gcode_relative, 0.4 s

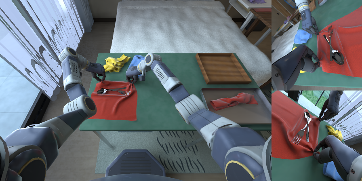R 569 24 813, 0 0 -100, 29 96 0, 0, tips 16 40 122, 18 55 123, 6 45 63, -10 43 56, -22 42 51. L 568 224 838, -1 1 -100, -30 95 2, 0, tips 15 -41 123, 16 -55 124, 6 -45 63, -10 -43 56, -22 -42 51. Base. Head 0 57. Camera 72 0 1452, 56 0 -83, 0 -100 0

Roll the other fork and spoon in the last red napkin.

T1 G91 G1 X0.7 Y1.1 Z0.4
T1 M100 (thumb) -0.5 1.2 -0.6
T1 M100 (index) 0.4 -2.3 -1.3
